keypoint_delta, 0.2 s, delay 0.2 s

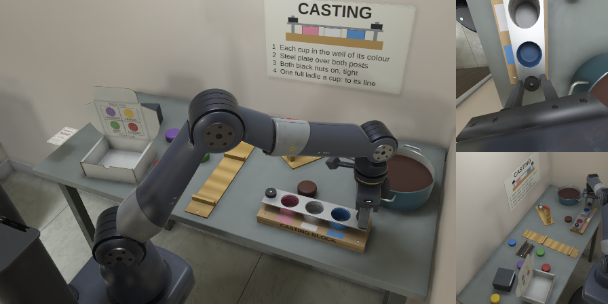R 249 754 658, -1 100 0, 26 0 97, 37. Base. Camera 824, -6 62 78, 99 10 0

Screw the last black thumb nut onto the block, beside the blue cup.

R500500500506500518495500482 B500500500
